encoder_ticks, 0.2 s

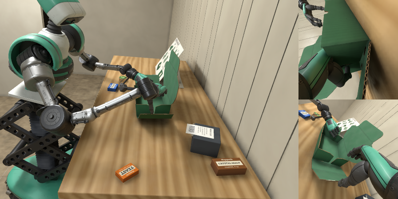R joints 51 46 -17 91 102 -77 -58, 575 -211 138, 21 36 -91, 22 89 40, 84, tips 15 -3 124, 20 93 127, 4 97 125, -13 98 122, -28 98 105. L joints 29 45 -32 117 33 -29 -53, 596 126 48, 89 7 -45, -13 99 -10, 0, tips 15 -38 105, 20 -51 108, 6 -45 63, -10 -43 56, -22 -42 51. Torso joints 167. Base. Camera 489 -1100 589, 6 90 -44, 100 -2 9
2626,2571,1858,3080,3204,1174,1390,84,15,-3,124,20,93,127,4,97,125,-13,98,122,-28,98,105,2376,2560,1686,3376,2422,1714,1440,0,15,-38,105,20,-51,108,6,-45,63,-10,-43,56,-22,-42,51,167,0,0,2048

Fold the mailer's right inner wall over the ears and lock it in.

2586,2577,1931,3001,3268,1167,1292,66,15,8,124,21,88,125,4,87,125,-13,87,122,-28,93,108,2356,2553,1689,3369,2392,1742,1433,0,19,-53,96,22,-37,97,6,-45,63,-10,-44,56,-21,-41,51,167,0,0,2048
